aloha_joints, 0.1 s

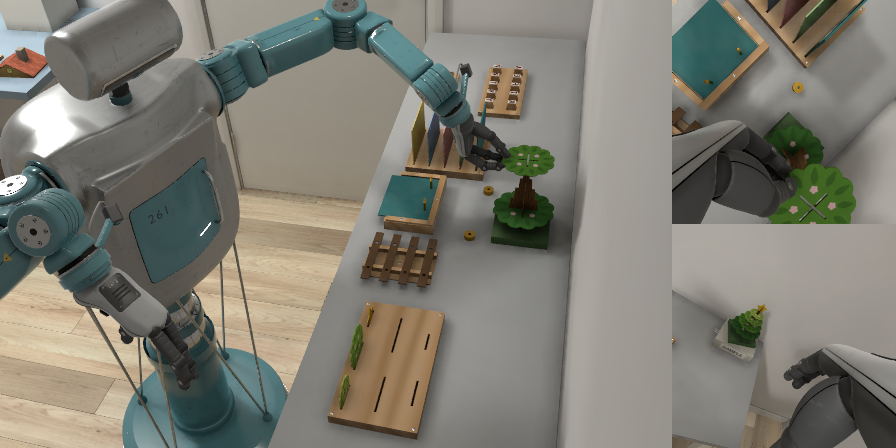R joints 104 63 -57 106 78 -98 38, 496 -334 391, 0 0 -100, 100 0 0, 96, tips 15 -12 123, 21 106 124, 4 106 125. L joints 115 72 -115 96 67 -62 -130, 578 519 200, 86 35 -36, 36 6 93, 0, tips 18 -52 120, 21 -63 127, 5 -62 126. Torso joints 287. Base. Camera 1097 -653 1133, -49 57 -66, 80 59 -8
[2.006, 1.260, -1.999, 1.670, 1.168, -1.076, -2.261, 0.00, 0.018, -0.052, 0.120, 0.021, -0.063, 0.127, 0.005, -0.062, 0.126, 1.816, 1.104, -0.991, 1.857, 1.369, -1.716, 0.670, 1.00, 0.015, -0.012, 0.123, 0.021, 0.106, 0.124, 0.004, 0.106, 0.125, 0.287, 0.000, 0.000, 0.000]

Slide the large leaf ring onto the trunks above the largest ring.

[1.996, 1.258, -2.002, 1.669, 1.162, -1.066, -2.253, 0.00, 0.019, -0.060, 0.115, 0.021, -0.056, 0.126, 0.005, -0.058, 0.124, 1.816, 1.104, -0.991, 1.857, 1.369, -1.716, 0.670, 1.00, 0.015, -0.012, 0.123, 0.021, 0.106, 0.124, 0.004, 0.106, 0.125, 0.287, 0.000, 0.000, 0.000]
